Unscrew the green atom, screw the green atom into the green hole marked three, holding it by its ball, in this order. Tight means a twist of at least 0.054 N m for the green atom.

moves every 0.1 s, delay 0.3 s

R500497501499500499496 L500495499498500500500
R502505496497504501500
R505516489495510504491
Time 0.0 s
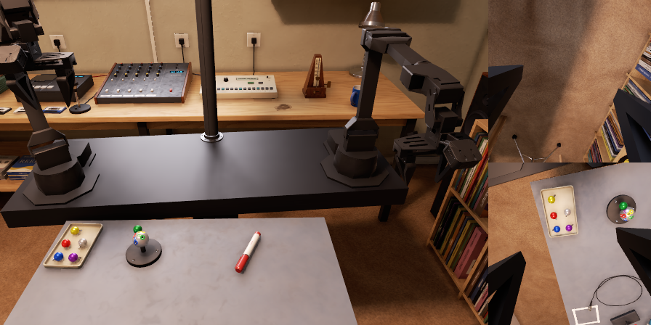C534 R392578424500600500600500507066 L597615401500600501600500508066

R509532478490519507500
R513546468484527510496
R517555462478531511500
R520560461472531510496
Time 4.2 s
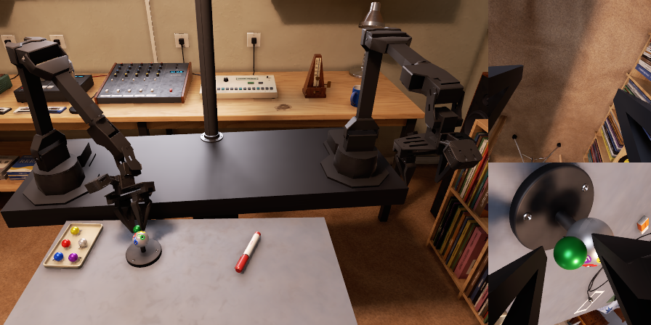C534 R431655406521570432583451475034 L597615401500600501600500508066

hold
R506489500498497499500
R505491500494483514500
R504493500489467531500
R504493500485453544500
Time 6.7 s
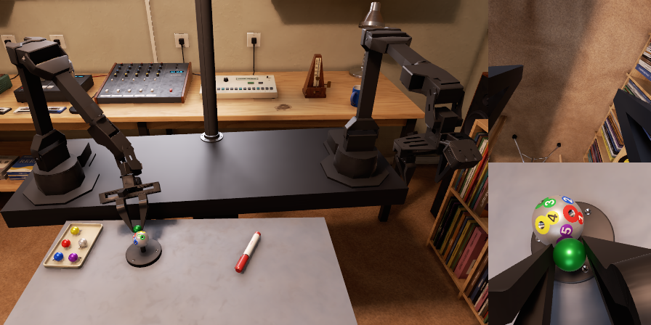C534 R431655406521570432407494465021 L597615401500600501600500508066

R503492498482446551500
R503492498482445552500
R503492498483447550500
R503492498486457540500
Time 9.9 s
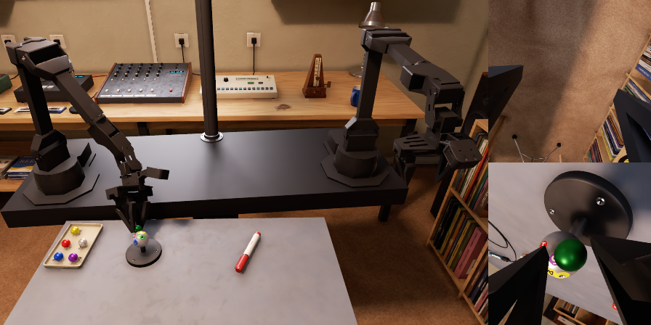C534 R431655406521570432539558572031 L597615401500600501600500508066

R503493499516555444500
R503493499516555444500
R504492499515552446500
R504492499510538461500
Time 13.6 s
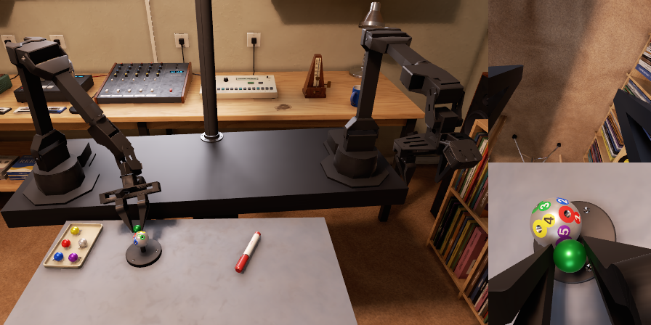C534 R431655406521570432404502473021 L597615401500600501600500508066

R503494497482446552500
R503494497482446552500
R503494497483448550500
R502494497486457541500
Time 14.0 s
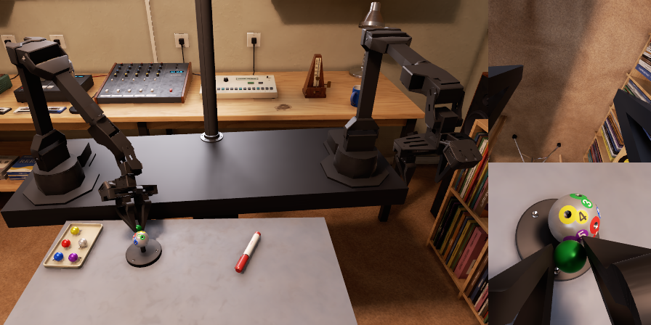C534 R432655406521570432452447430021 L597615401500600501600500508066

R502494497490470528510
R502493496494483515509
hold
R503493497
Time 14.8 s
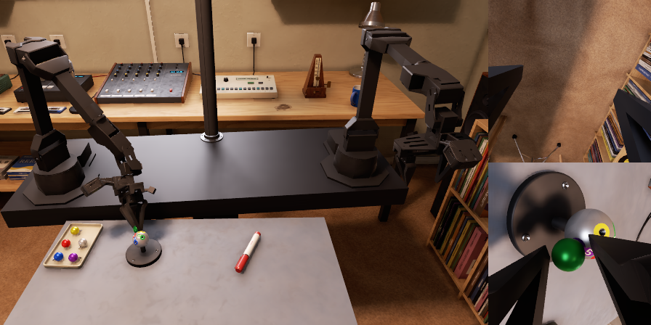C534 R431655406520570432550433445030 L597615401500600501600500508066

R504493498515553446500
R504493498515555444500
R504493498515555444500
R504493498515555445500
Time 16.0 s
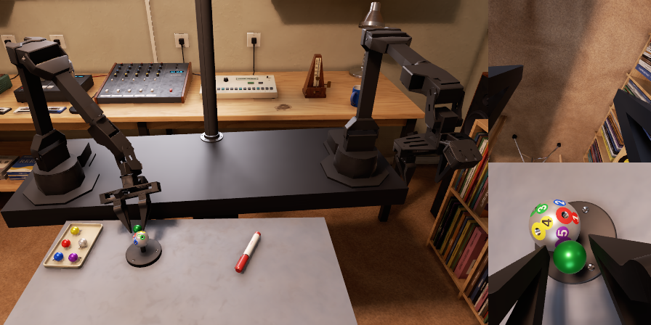C534 R431655406520570432403521493030 L597615401500600501600500508066

R503494498516555445500
R503494498516555444500
R503494498515555444500
R504493498515555444500
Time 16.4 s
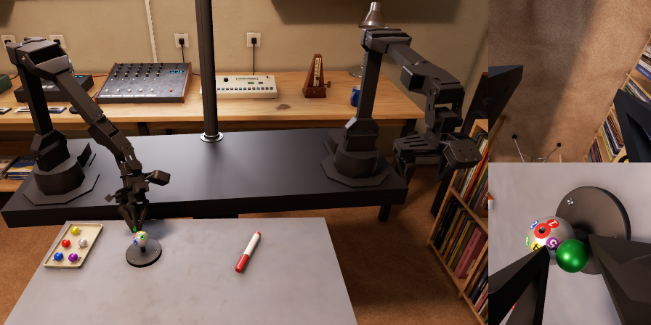C534 R431655406521570432447567552030 L597615401500600501600500508066

R503494498515555444500
R503494498516555444500
R503494498516555444500
R503494498516555445500
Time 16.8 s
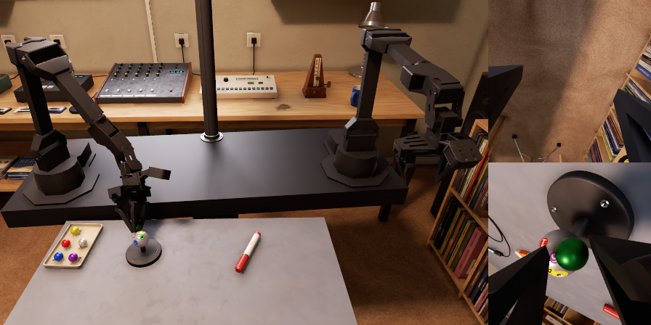C534 R431655406521570432531562573030 L597615401500600501600500508066

R503494498516555444500
R503494498515555444500
R504494498514552447500
R503494498510537461500
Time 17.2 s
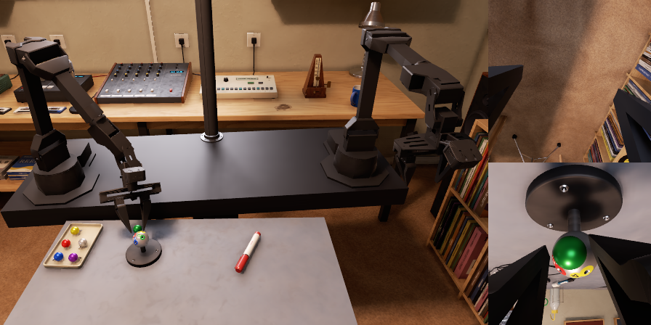C534 R431655406520570432592511539030 L597615401500600501600500508066

R503494499505521478500
hold
hold
R503494499499500498495
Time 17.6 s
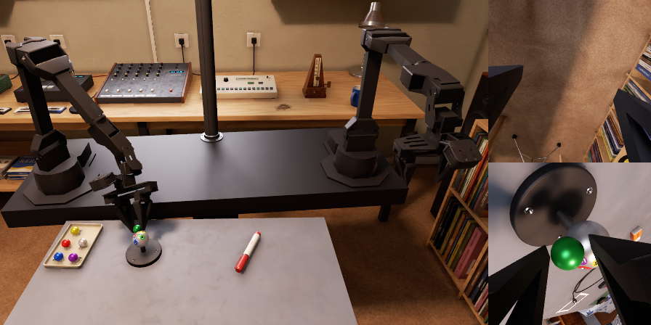C534 R431655406521570432587455480030 L597615401500600501600500508066

R503494498499500498500
R503494498499500498495
hold
R504494498499499498495
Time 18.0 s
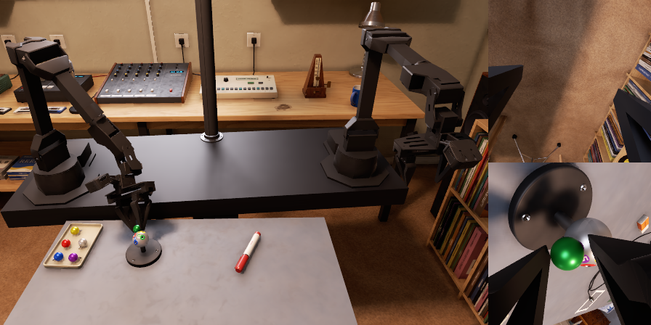C534 R431655406520570432583450474025 L597615401500600501600500508066

hold
R504494498498497501495
R504493498494483515504
R504492497488466531500
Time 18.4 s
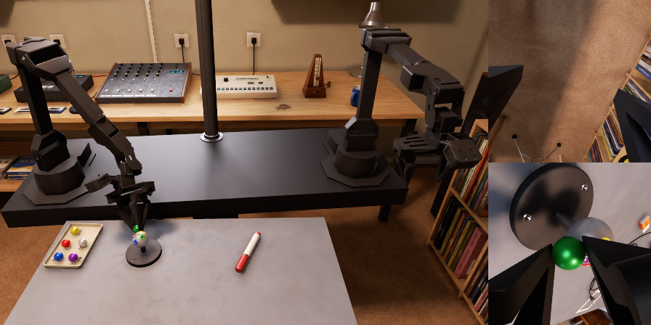C534 R431655406520570432582450473021 L597615401500600501600500508066

R504492497485453544500
R504492497483448549500
R504493497483446551500
R504493497483446551500
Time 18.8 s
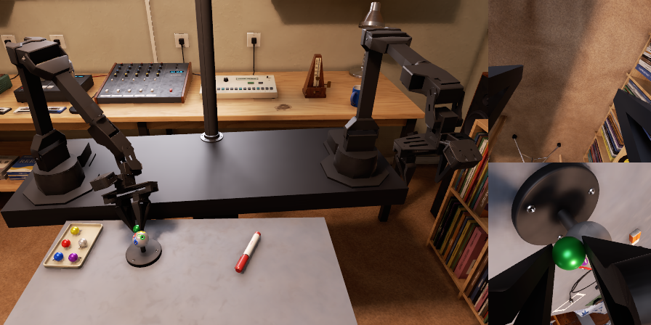C534 R431655406520570432594468495021 L597615401500600501600500508066

R503493497483446552500
R503493497482447552500
R502493496482447551500
R502492496482447551500
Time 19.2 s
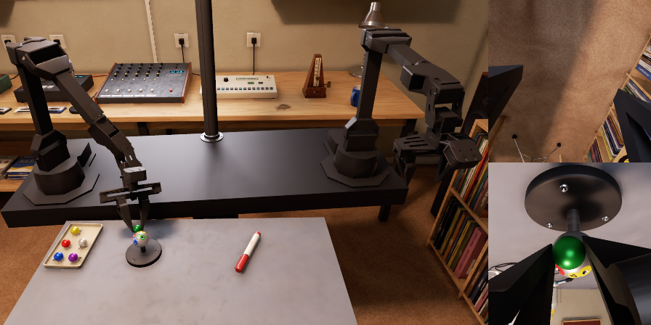C534 R432655406521570432581527553021 L597615401500600501600500508066

R502493496482446552500
R502492496482446552500
R501492495482447552500
R501492495481447552500
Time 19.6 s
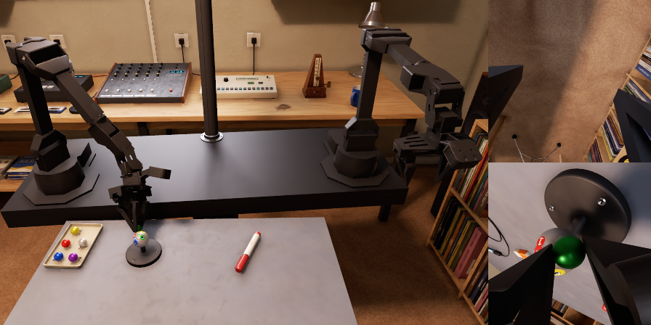C534 R432655406521570432510568573021 L597615401500600501600500508066

R502491495481446552500
R502491494481446552500
R502491494481446552500
R503491494481446552500
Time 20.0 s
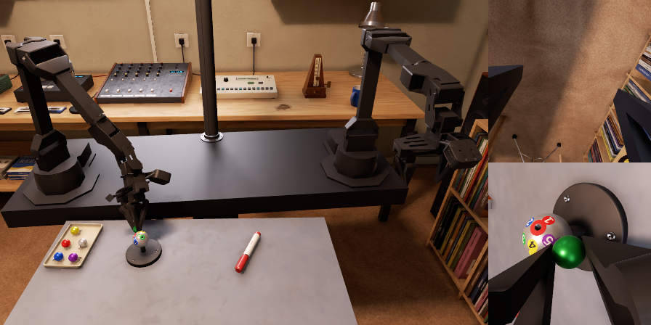C534 R432655406521571432432560542021 L597615401500600501600500508066

R503491495481445552500
R504491495482445552500
R504491496482445552500
R504492496482446552500
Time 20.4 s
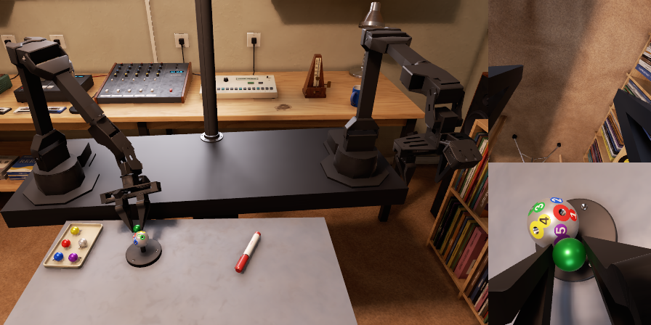C534 R431655406520571432402510481021 L597615401500600501600500508066

R504492496482446551500
R504492496482446551500
R503492496482446552500
R503492496483448550500
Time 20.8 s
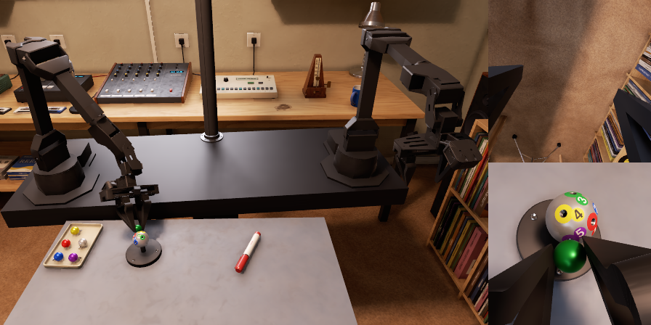C534 R431655406520570432443452433021 L597615401500600501600500508066

R502492496486458540500
R502492495489470528510
R503492495493484514509
hold
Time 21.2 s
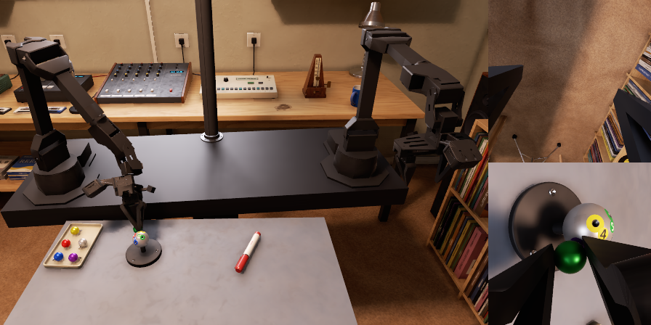C534 R432655406521570432523429434021 L597615401500600501600500508066

R503492497498497501500
R503493497499502497500
R502493497504517482500
R503493497509534465500
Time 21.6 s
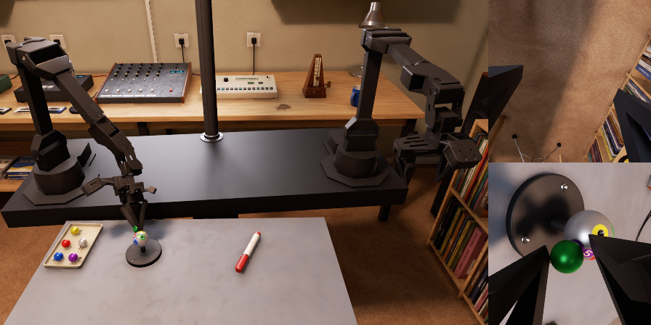C534 R432655406521570432548432445030 L597615401500600501600500508066

R502493497513548452500
R503493497515553446500
R503493497515555444500
R503493497515555443500
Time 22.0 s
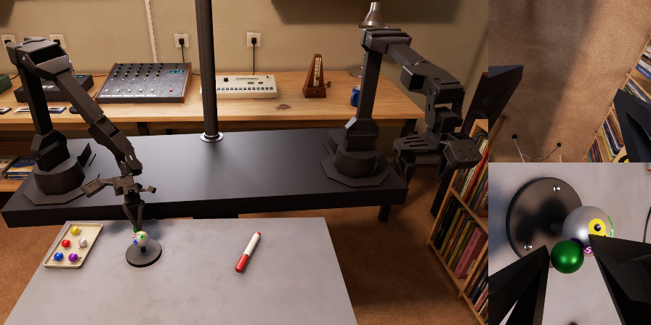C534 R431655406521570432522429433030 L597615401500600501600500508066

R503493497515555443500
R503493497515555444500
R502494497516555445500
R502494497516555445500
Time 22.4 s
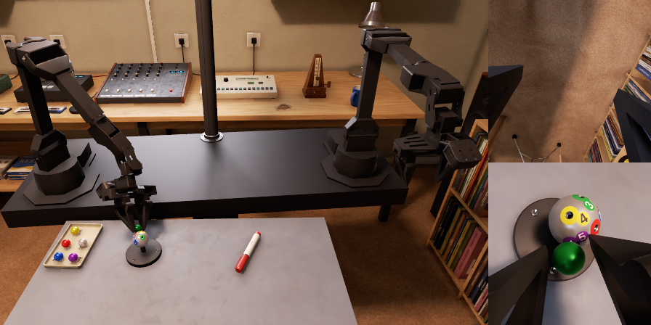C534 R432655406521570432439454435030 L597615401500600501600500508066

R502494497516555444500
R503493497515556443500
R503493498515556443500
R503493498515555444500
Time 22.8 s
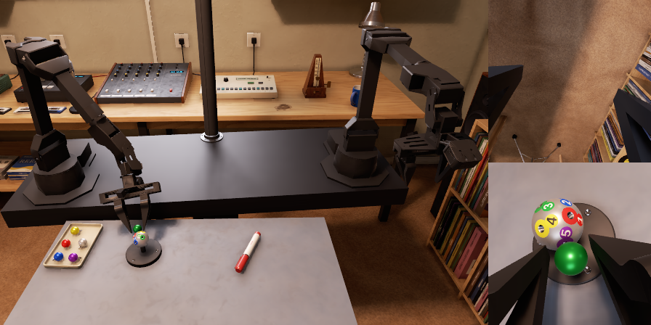C534 R431655406520570432402513484030 L597615401500600501600500508066

R503493498515554444500
R503493498515554444500
R503493498516555444500
R503494499516555444500
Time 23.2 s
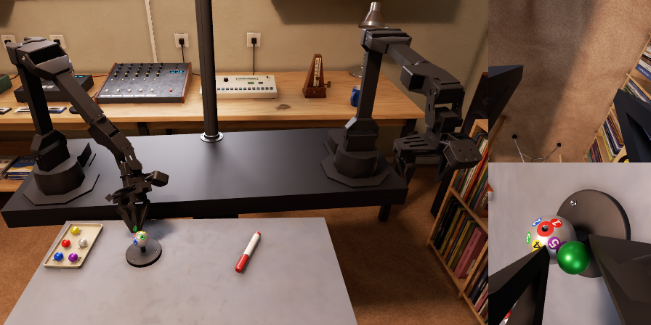C534 R431655405520570431438563546030 L597615401500600501600500508066

R503494498516555444500
R504493498515555443500
R504493498515555443500
R504493498515555443500
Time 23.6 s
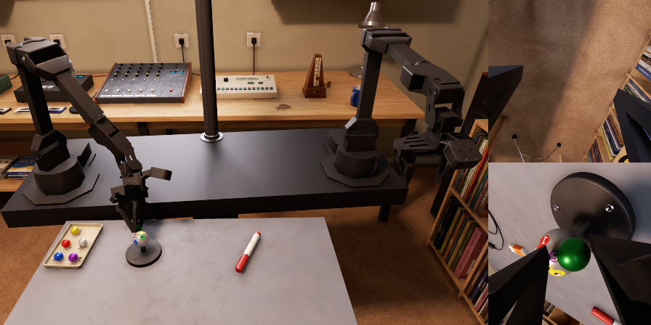C534 R431655405520570431509568572030 L597615401500600501600500508066

R503493498516555444500
R503494499516554444500
R503494499516555444500
R504493499515552446500
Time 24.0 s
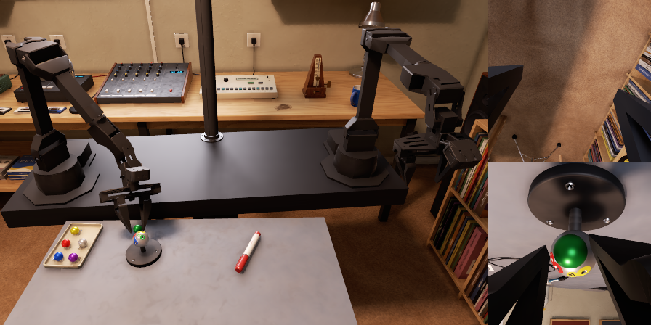C534 R431655405521570431587519545030 L597615401500600501600500508066

R504494499510537461500
R504493499505521477500
hold
hold
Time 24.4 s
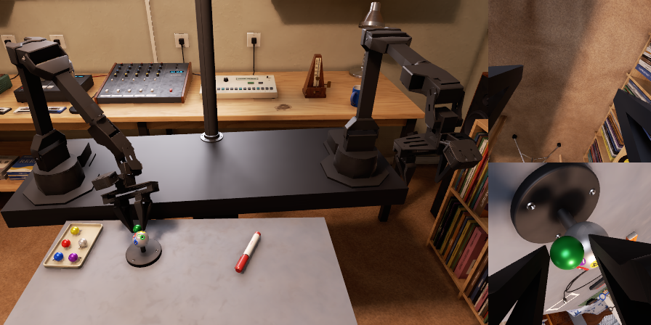C534 R431655405520570431590459485030 L597615401500600501600500508066

R502493501499500498500
R500492503499499499495
hold
R500492502498499499495
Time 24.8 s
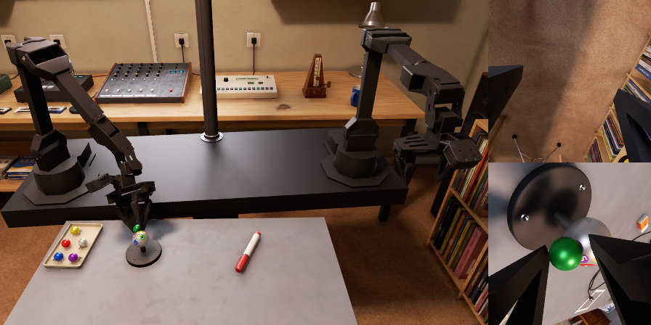C534 R431655405520570431582450474030 L597615401500600501600500508066

hold
R501491500498500498495
hold
R501491500498497500495
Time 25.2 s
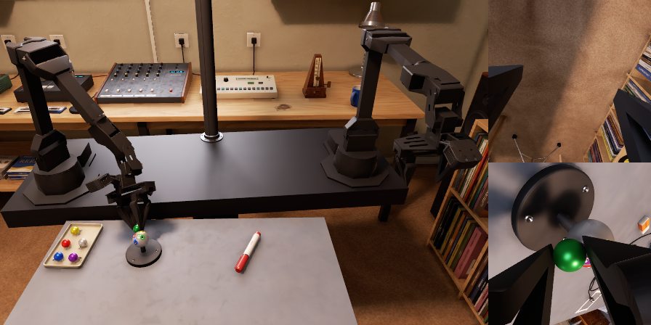C534 R431655406520570432583451474021 L597615401500600501600500508066

R501492499494483515504
R502493498489467531500
R502493498485453544500
R502493498484448550500
R502493498483446552500
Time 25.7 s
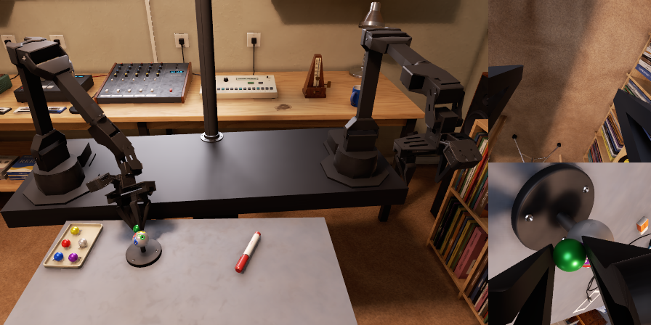C534 R431655406520570431586453478021 L597615401500600501600500508066

R502493498483446552500
R502493498483447551500
R502493498483447551500
R503493498483446551500
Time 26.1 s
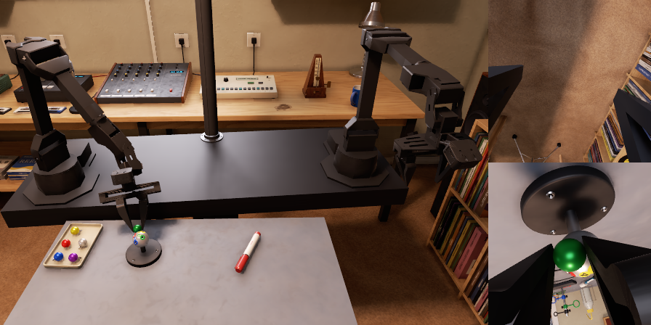C534 R431655406520570431594506534021 L597615401500600501600500508066

R503493498483446552500
R503493498483446552500
R503493498483446551500
R503493498483447551500
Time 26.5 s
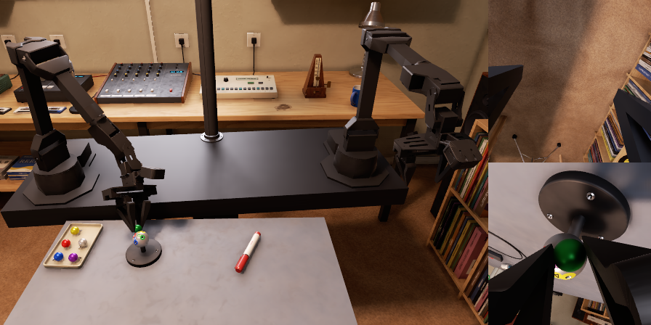C534 R431655406520570432540558571021 L597615401500600501600500508066

R503493498483447551500
R502493498483446552500
R502493498483446552500
R502493498483446552500
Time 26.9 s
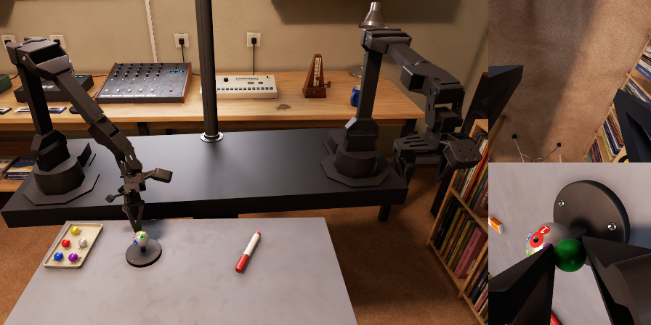C534 R431655406520570432466571562021 L597615401500600501600500508066

R502493498483447551500
R502493498483447551500
R502493498483447551500
R502493498483446552500
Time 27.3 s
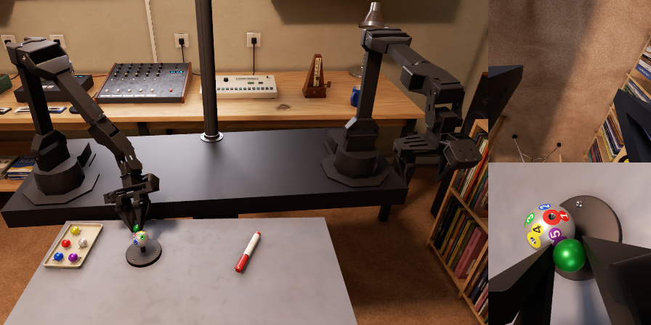C534 R431655406520570432405530503021 L597615401500600501600500508066

R502493498483446552500
R502493498483446552500
R502493498483446551500
R502493498483446552500
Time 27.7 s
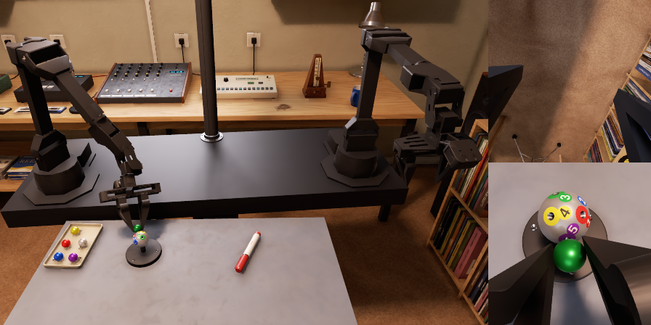C534 R431655406520570432421471446021 L597615401500600501600500508066

R502493498483448550500
R502493498486458540500
R502493498490470528510
R502493498494483515509
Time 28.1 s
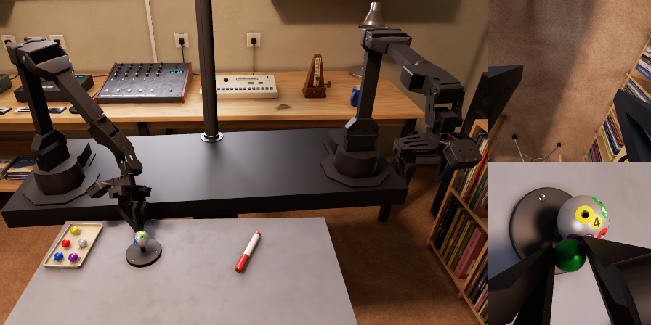C534 R431655406520570432483434427021 L597615401500600501600500508066

hold
hold
R502493498499502496500
R502493498504517482500
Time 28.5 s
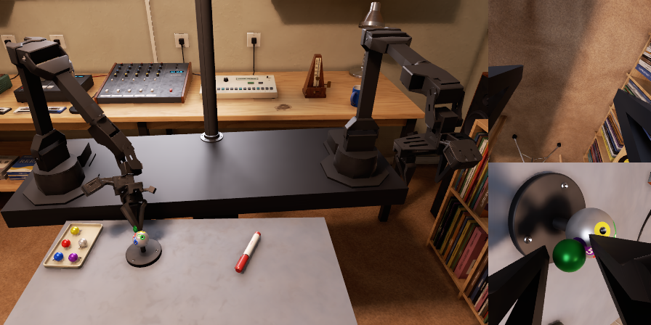C534 R431655406520570432547432444030 L597615401500600501600500508066

R502493498509534465500
R502494498513547452500
R503494498515553446500
R503494498515555444500
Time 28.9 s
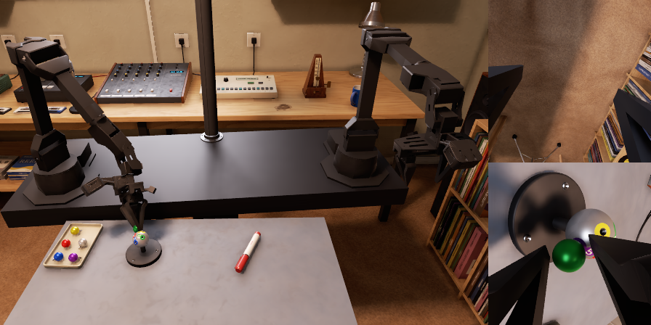C534 R431655406520570431545431443030 L597615401500600501600500508066

R502494498515555444500
R502493498515555444500
R502493498515555444500
R502493498515555444500
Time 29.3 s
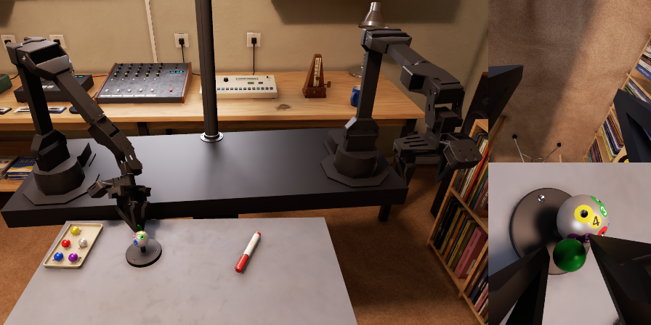C534 R431655406520570432469438428030 L597615401500600501600500508066

R502493498515555444500
R502493498515555444500
R502493498515555444500
R502493498515555444500
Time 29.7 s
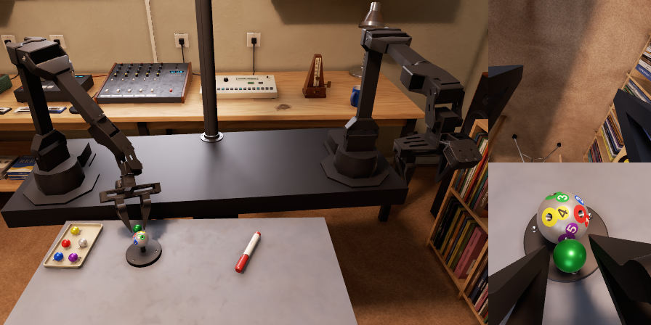C534 R431655406520570432412482455030 L597615401500600501600500508066

R502493498515555444500
R502493498515554444500
R502493498515555444500
R502494498515555444500
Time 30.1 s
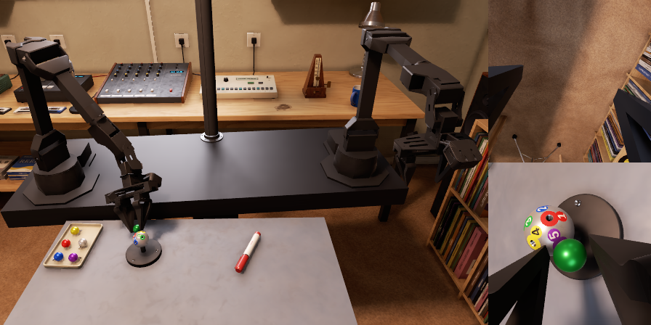C534 R431655406520570432416549525030 L597615401500600501600500508066

R501494499516555445500
R501494498516555444500
R502494498515555444500
R502493498515555444500
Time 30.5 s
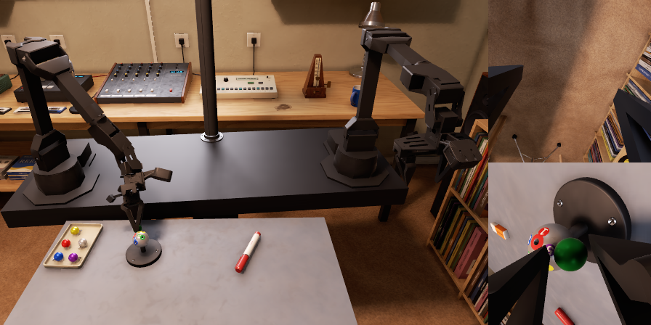C534 R431655406521570431487571569030 L597615401500600501600500508066

R502493498515555444500
R502494498515555444500
R502494498515555444500
R502494498515555444500
